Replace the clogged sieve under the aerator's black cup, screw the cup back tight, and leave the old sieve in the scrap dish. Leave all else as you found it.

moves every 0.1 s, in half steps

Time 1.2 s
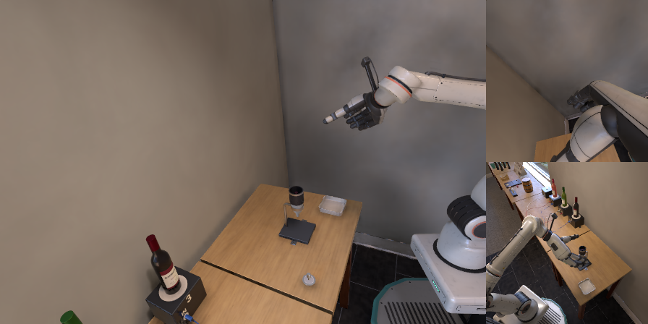C529 R578598486432556548570528566137t521485675i530648677m506649678r482650673l460647646e696592417

hold
hold
Ri501500500m501500500r500485502l500497502
Ri503500500m502500500r501441491l502469509
Ri503500500m503500500r502417458l509424494
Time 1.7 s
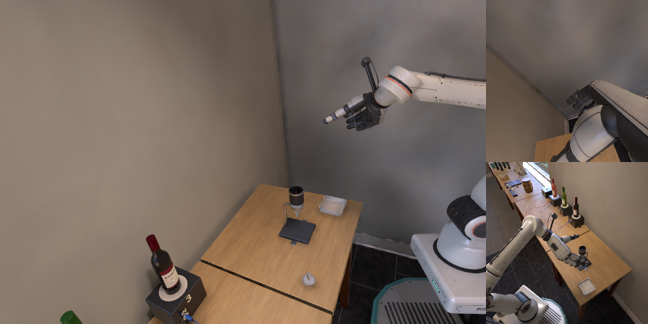C529 R578598486432556548570528566137t521485675i532648677m507649678r483606670l462625654e696592417

Rr503431425l510415454
Rr502470436l506447436
Rl501486452
Rr501500492l500500482
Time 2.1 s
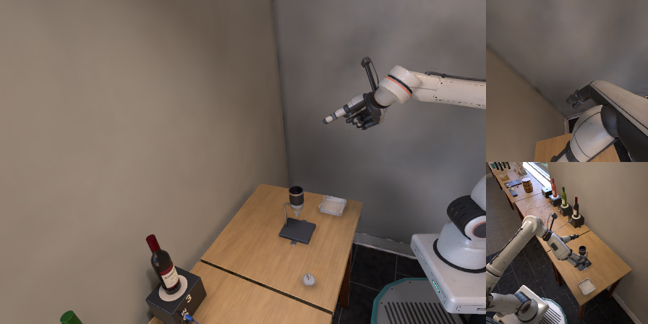C529 R578598486432556548570528566137t521484675i533648677m509649678r485557596l469554591e696592417

Rr501500497l501500496
R500496500l501500497
R500486500e500486500
R500472500l501501498e500472500
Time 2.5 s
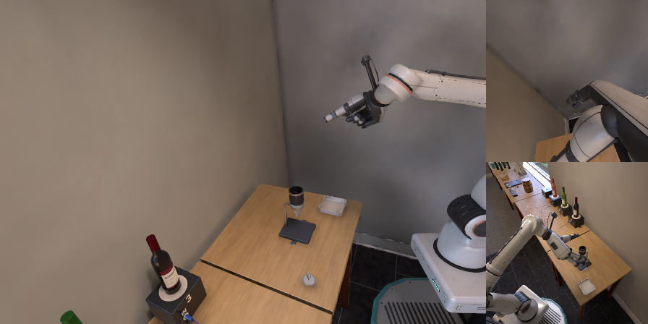C529 R578596486432555548570528566137t521484675i533648677m509649678r486557594l470554587e695591417

R501462502l501501498e500462500
R501452502e497460499
R500452500e497458499
R500454500l500501499e498458501
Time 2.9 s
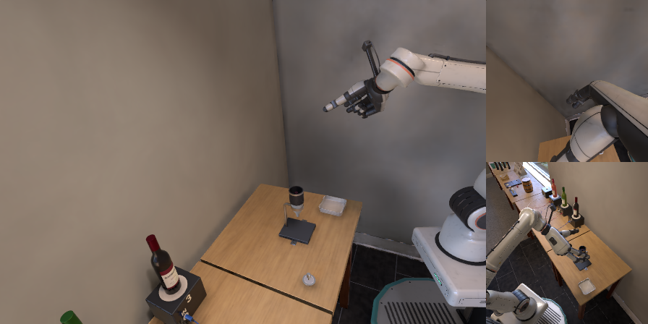C529 R578586486432556548570528566137t521484675i533648677m509649678r486557594l470555585e695582417

R500458500e500458500
R500458500e500458500
R500460500e500458500
R501460502e500458500
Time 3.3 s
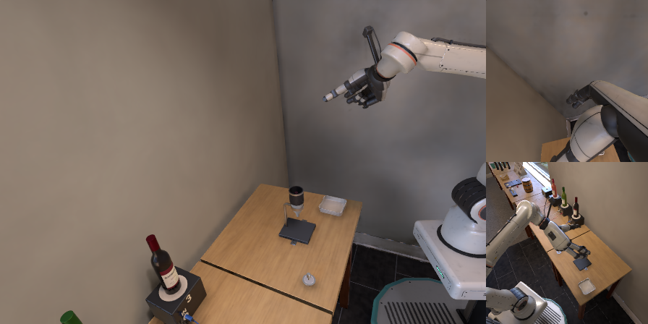C529 R578577486432556548570528566137t521484675i533648677m509649678r486557594l470556585e695573417

R501456502e500458500
R500458500e500460500
R500460500e500460500
R498462501e500460500
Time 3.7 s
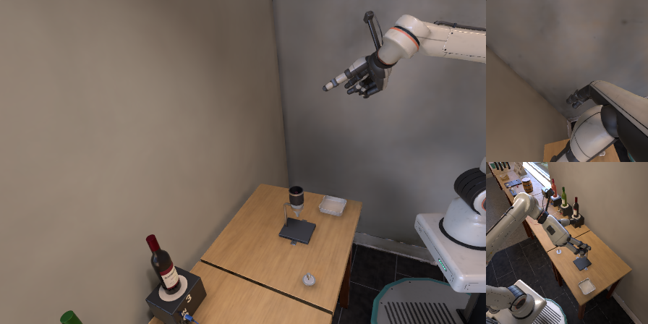C529 R578568486432556548570528566137t521484675i533648677m509649678r486557594l470556585e695564417

R501460502e500460500
R501464502e502460499
R500474500e504462500
R500490500
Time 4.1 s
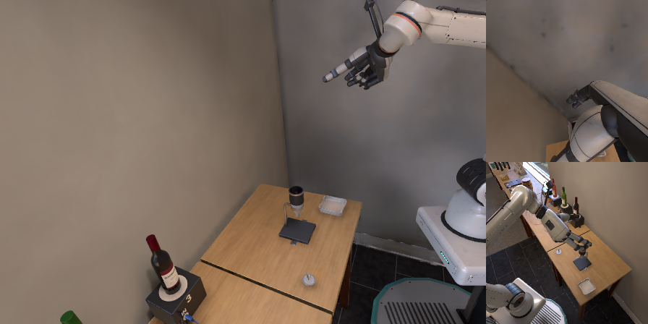C529 R578561486432556548570528566137t521484675i533648677m509649678r486557594l470556585e695556417

hold
hold
hold
hold
hold
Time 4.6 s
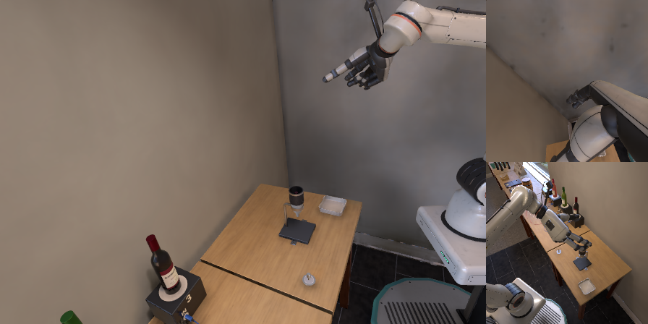C529 R578561486432556548570528566137t521484675i533648677m509649678r486557594l470556585e696555417

B507498500
B518496500
Ri501500500 B525495500
B520496500
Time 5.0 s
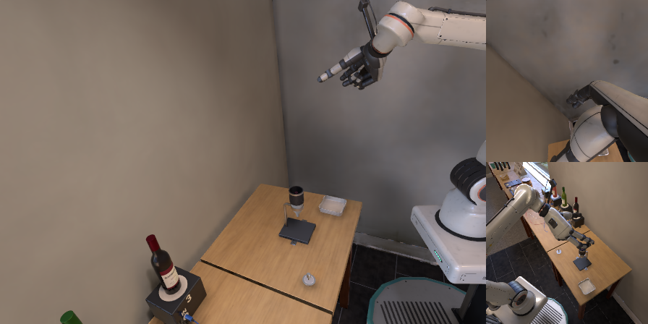C529 R572561488432555548570528566137t521484675i533648677m509649678r486557594l470556585e690555419

hold
hold
hold
hold
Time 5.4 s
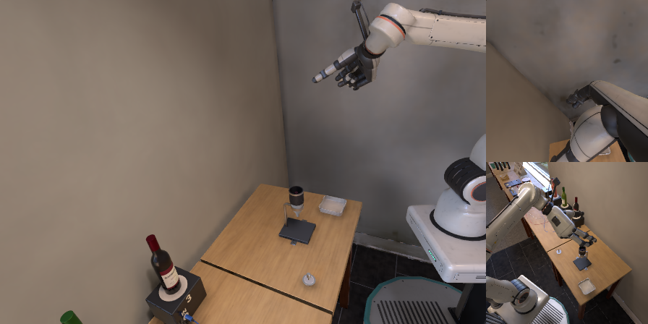C529 R570561489432555548570528566137t521484675i534648677m509649678r486557594l470556585e688555420

hold
hold
hold
hold
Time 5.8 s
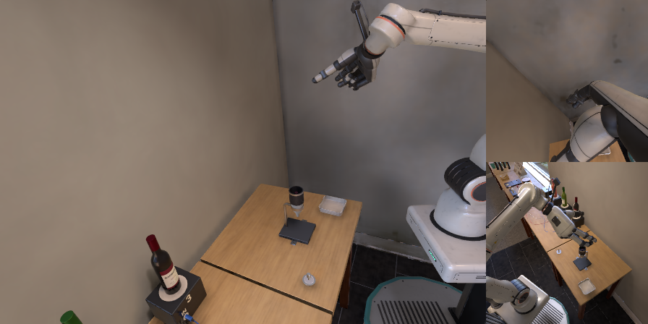C529 R570561489432556548570528566137t521484675i534648677m509649678r486557594l470556585e688555420

R487512493496502497500t500505501i500492501m500495500
R471528484493506495500t500510501i500486501m500489500
R450548475490512490500t500512501i500486500m500488500
R438564470483516486500t500513500i500496500m500488500
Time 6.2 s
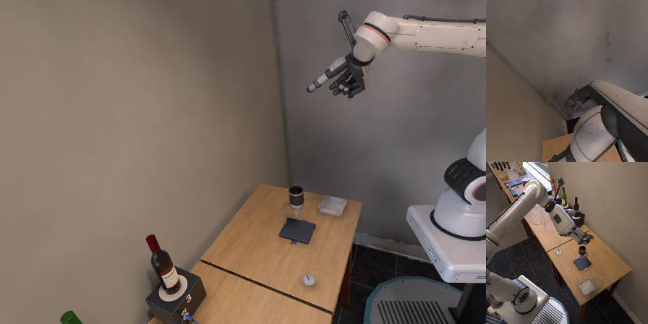C529 R563569485439562549576528559118t522496677i534633678m509637678r486557594l470556585e679553422

R432574469480518484500t500505500i500496500m500495500
R433580471478518480500t500504500m500495500
R436584471475518480500t500506501i500495500r500500499l500500499
R443582475475518480500t500502500i500499500m500498500r499500500l500499500
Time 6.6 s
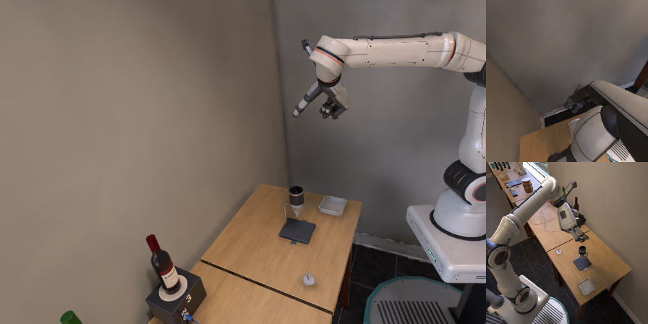C529 R549588478456578544587525542105t522504677i534630678m509631678r486557594l470556584e654552424

R450584480473518481500m500499500l501500500
R454586482474518482500l501500500
R457590485473516481500
R463590486473514481500
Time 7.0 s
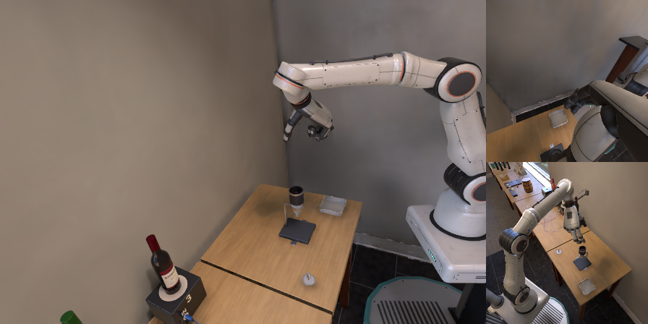C529 R540608474475591533595518525107t522502677i534630678m509631678r485557594l470555585e630558427

R467594491471516482500
R471600493471516482500
R476604497472512483500
R481602499473510485500
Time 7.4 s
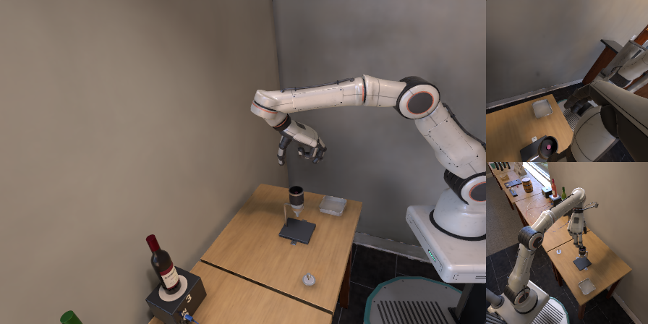C529 R535631471491598515599508511107t522502677i534630678m509631678r485557594l470555585e612568432

R488600500476510486500
R491594500477508488500
R495570503484506493500
R499548503489504497500
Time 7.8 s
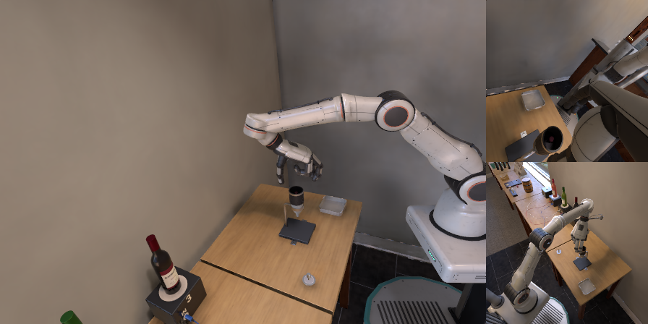C529 R533649470500600502600500504107t522502677i534630678m509631678r485557594l470555585e601578438

R503520501
R503504501
R502496499500500500500
hold
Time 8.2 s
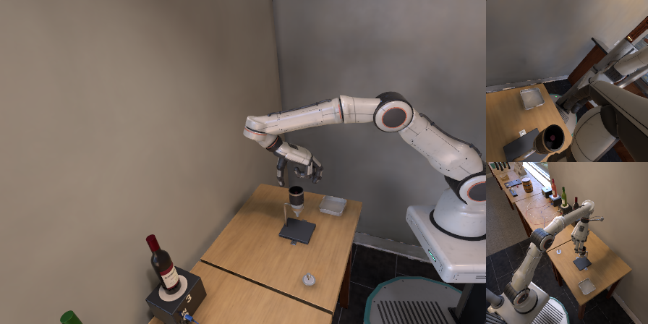C529 R533651470500600500600500504107t522502677i534630678m509631678r485557594l470555585e600579438

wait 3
R503498501
R505498502
hold
hold
